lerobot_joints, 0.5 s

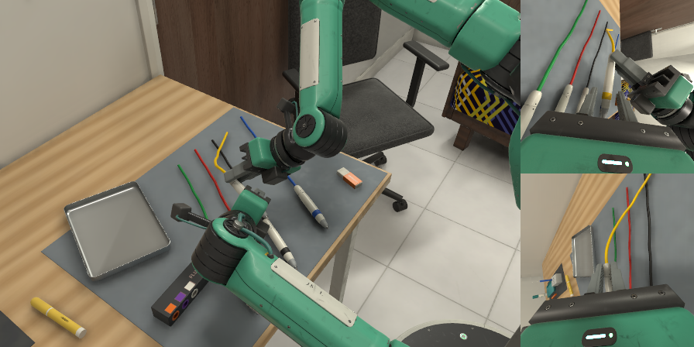R joints -62 125 39 130 -144 78 173, 556 -365 111, 63 -40 -66, -77 -24 -59, 14. L joints 55 -12 -50 61 -89 78 0, 544 -285 109, -43 -78 -46, -56 -17 81, 37. Torso joints 644. Camera 703 289 737, -21 -70 -68, -96 30 0
{"right_j1.pos": -62.0, "right_j2.pos": 125.2, "right_j3.pos": 39.5, "right_j4.pos": 130.1, "right_j5.pos": -143.8, "right_j6.pos": 78.3, "right_j7.pos": 172.9, "right_grip.pos": 13, "left_j1.pos": 54.6, "left_j2.pos": -11.8, "left_j3.pos": -49.8, "left_j4.pos": 60.9, "left_j5.pos": -88.8, "left_j6.pos": 78.2, "left_j7.pos": 0.0, "left_grip.pos": 34, "t1.pos": 643.8}

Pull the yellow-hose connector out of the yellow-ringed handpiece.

{"right_j1.pos": -62.0, "right_j2.pos": 125.2, "right_j3.pos": 39.5, "right_j4.pos": 130.1, "right_j5.pos": -143.8, "right_j6.pos": 78.3, "right_j7.pos": 172.9, "right_grip.pos": 0, "left_j1.pos": 54.0, "left_j2.pos": -12.4, "left_j3.pos": -50.0, "left_j4.pos": 60.4, "left_j5.pos": -88.9, "left_j6.pos": 77.5, "left_j7.pos": -0.5, "left_grip.pos": 34, "t1.pos": 643.9}
